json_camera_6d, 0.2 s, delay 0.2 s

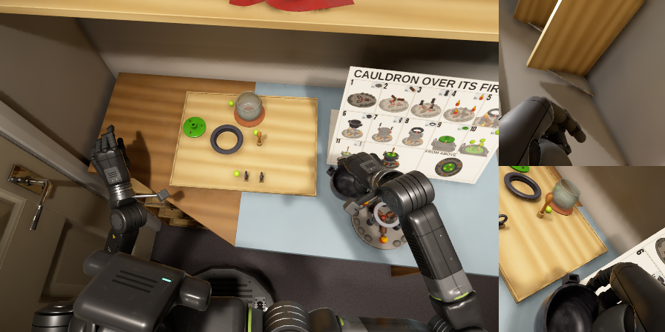R 256 39 844, 4 37 93, -36 -86 36, 62, tips 15 -7 125, 15 95 125, 6 45 63, -11 43 56, -22 42 51. L -356 -81 883, -24 -78 58, 13 57 81, 22, tips 15 -21 124, 15 -72 125, 7 -43 74, -10 -40 66, -22 -39 60. Base. Camera 927, -4 -37 -93
{"right": {"position": [0.256, 0.039, 0.844], "rotation": [-0.931, 0.352, -0.099, -0.363, -0.859, 0.360], "gripper": 0.062, "thumb": [0.015, -0.007, 0.125], "index": [0.015, 0.095, 0.125], "middle": [0.006, 0.045, 0.063], "ring": [-0.011, 0.043, 0.056], "little": [-0.022, 0.042, 0.051]}, "left": {"position": [-0.356, -0.081, 0.883], "rotation": [0.963, -0.266, 0.035, 0.128, 0.572, 0.810], "gripper": 0.022, "thumb": [0.015, -0.021, 0.124], "index": [0.015, -0.072, 0.125], "middle": [0.007, -0.043, 0.074], "ring": [-0.010, -0.040, 0.066], "little": [-0.022, -0.039, 0.060]}, "base": [0.000, 0.000, 0.000]}

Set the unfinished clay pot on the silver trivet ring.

{"right": {"position": [0.319, 0.075, 0.819], "rotation": [-0.777, 0.596, -0.202, -0.628, -0.712, 0.314], "gripper": 0.046, "thumb": [0.015, 0.015, 0.128], "index": [0.016, 0.071, 0.126], "middle": [0.006, 0.045, 0.063], "ring": [-0.011, 0.043, 0.055], "little": [-0.021, 0.041, 0.051]}, "left": {"position": [-0.356, -0.081, 0.883], "rotation": [0.963, -0.266, 0.035, 0.129, 0.573, 0.809], "gripper": 0.022, "thumb": [0.015, -0.022, 0.124], "index": [0.015, -0.072, 0.125], "middle": [0.007, -0.043, 0.074], "ring": [-0.010, -0.040, 0.065], "little": [-0.021, -0.039, 0.059]}, "base": [0.000, 0.000, 0.000]}
